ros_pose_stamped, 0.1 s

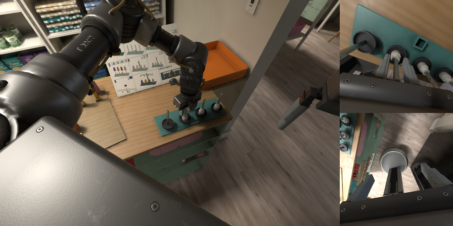R 363 -136 1269, 0 0 -100, 0 -100 0, 110. L 524 185 941, 3 4 -100, 89 -46 0, 30. Base. Head 29 54. Camera 114 36 1526, 51 29 -81, 49 -87 0
right_pose: {position: {x: 0.3628, y: -0.1364, z: 1.2689}, orientation: {x: -1.000, y: 0.000, z: 0.000, w: 0.001}}
right_gripper: {position: 0.1100}
left_pose: {position: {x: 0.5236, y: 0.1847, z: 0.9414}, orientation: {x: -0.854, y: -0.519, z: -0.022, w: 0.010}}
left_gripper: {position: 0.0296}
base: {forward: 0.0000, left: 0.0000, turn_left: 0.000}
head: {pan: 0.511, tilt: 0.946}

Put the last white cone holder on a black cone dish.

right_pose: {position: {x: 0.3623, y: -0.1363, z: 1.2691}, orientation: {x: -1.000, y: 0.000, z: -0.001, w: 0.001}}
left_pose: {position: {x: 0.5231, y: 0.1861, z: 0.9937}, orientation: {x: -0.854, y: -0.519, z: -0.021, w: 0.011}}
base: {forward: -0.0001, left: 0.0000, turn_left: -0.001}
